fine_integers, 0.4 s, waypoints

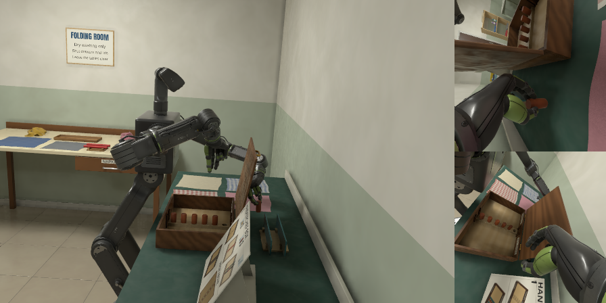R 271 -358 373, 1 0 -100, 30 95 0, 32, tips 15 23 124, 24 70 125, 7 70 125, -10 41 66, -21 39 60. L 510 79 84, 34 -35 -87, 71 70 0, 17, tips 15 -29 124, 24 -59 125, 5 -63 125, -10 -40 61, -21 -40 55. Base. Camera 276 -1798 777, 3 97 -23, 100 -2 6
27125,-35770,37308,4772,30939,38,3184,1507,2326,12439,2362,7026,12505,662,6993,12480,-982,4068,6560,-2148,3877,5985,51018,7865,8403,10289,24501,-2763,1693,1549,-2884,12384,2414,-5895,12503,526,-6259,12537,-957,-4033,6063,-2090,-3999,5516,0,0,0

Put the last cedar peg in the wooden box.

27112,-35732,37325,4774,30925,19,3289,1496,2337,12439,2359,6968,12502,660,6998,12477,-985,4074,6565,-2126,3872,5989,51141,14417,12300,9015,25061,-2361,57,1728,-5059,11645,2201,-4853,12129,517,-5062,12041,-953,-4125,5677,-2111,-4079,5249,10,20,0
